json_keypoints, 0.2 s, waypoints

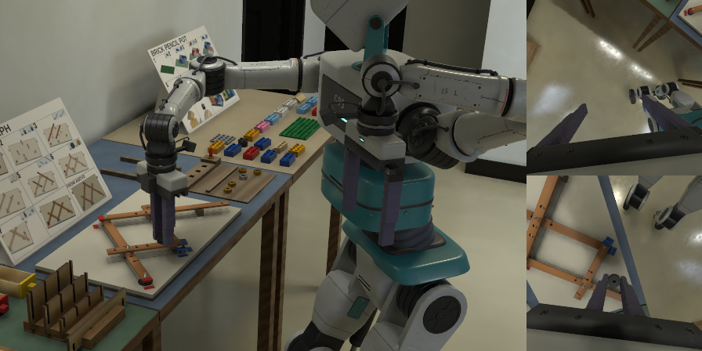R 525 -74 90, -1 0 -100, -35 94 0, 28. L 282 403 321, 0 0 -100, 0 -100 0, 128. Base. Camera 924 1537 942, -34 -86 -39, -94 35 4
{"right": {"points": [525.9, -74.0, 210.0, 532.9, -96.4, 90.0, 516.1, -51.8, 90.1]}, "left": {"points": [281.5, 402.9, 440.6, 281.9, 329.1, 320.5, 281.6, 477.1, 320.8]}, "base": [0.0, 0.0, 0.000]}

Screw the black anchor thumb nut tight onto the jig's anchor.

{"right": {"points": [560.8, -37.5, 209.0, 564.9, -46.6, 89.0, 556.9, -28.3, 89.1]}, "left": {"points": [281.5, 403.0, 440.8, 281.9, 329.1, 320.8, 281.6, 477.1, 320.9]}}
